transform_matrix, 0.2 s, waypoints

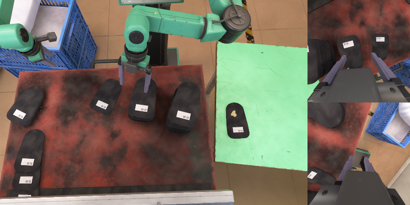R 303 -405 240, -21 1 -98, -95 -24 21, 34. L 443 -75 281, 30 -13 -94, -36 -93 2, 80. Camera 754 -3 1003, -32 -1 -95, 3 100 -2
right matrix: 0.236 -0.948 -0.215 0.303 -0.970 -0.243 0.009 -0.405 -0.061 0.206 -0.977 0.240; gripper: 0.034
left matrix: 0.883 -0.359 0.302 0.443 -0.334 -0.933 -0.134 -0.075 0.330 0.017 -0.944 0.281; gripper: 0.080

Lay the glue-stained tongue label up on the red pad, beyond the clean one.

right matrix: 0.236 -0.948 -0.215 0.303 -0.970 -0.243 0.007 -0.405 -0.059 0.206 -0.977 0.240
left matrix: 0.884 -0.327 0.334 0.455 -0.302 -0.945 -0.127 -0.021 0.357 0.012 -0.934 0.290
